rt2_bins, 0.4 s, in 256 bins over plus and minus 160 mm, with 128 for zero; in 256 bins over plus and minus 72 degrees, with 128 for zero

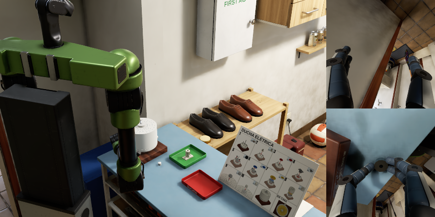R 430 -27 877, -2 3 -100, -100 -6 2, 25, tips 0 -22 145, 12 19 146, -12 21 147. L 532 686 1112, 33 34 -88, -94 6 -33, 126, tips 0 75 145, 12 -74 147, -12 -74 147. Base. Camera -994 -765 2129, 82 30 -49, 34 -94 -2

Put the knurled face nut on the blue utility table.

0 127 128 128 128 128 128 175 128 122 128 128 134 128 128 132 128 128 128 128 128 128 128 0 128 128 128 128 128 128 128 128 128 128 128 128
